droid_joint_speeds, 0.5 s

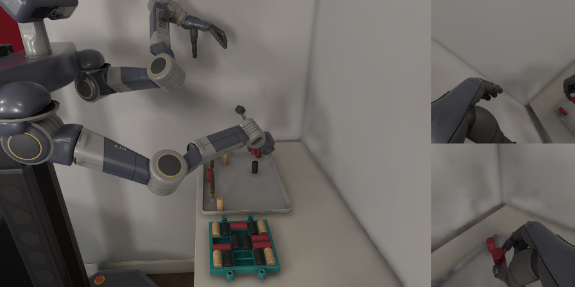R joints -5 70 -59 36 85 -46 10, 644 162 948, -25 58 -77, 91 42 3, 8, tips 15 32 124, 16 64 125, 7 44 64, -10 42 57, -22 41 52. L joints -22 105 43 98 -54 -115 -64, 490 305 1287, 31 8 -95, -95 12 -30, 96, tips 15 12 123, 21 -106 124, 4 -106 125, -13 -107 122, -28 -104 102. Torso joints 578. Base. Camera 464 -827 1471, 3 89 -45, 100 -5 -2

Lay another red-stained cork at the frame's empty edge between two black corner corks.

[0.82, -0.09, -0.27, 0.96, -0.22, -0.26, -0.58, 1.00, 0.000, 0.000, 0.000, 0.000, 0.000, 0.000, 0.000, 0.000, 0.000, 0.000, 0.000, 0.000, 0.000, 0.000, 0.000, 0.00, 0.00, 0.00, 0.00, 0.00, 0.00, 0.00, 0.00, 0.000, 0.000, 0.000, 0.000, 0.000, 0.000, 0.000, 0.000, 0.000, 0.000, 0.000, 0.000, 0.000, 0.000, 0.000, 0.000, 0.000, 0.000, 0.000]
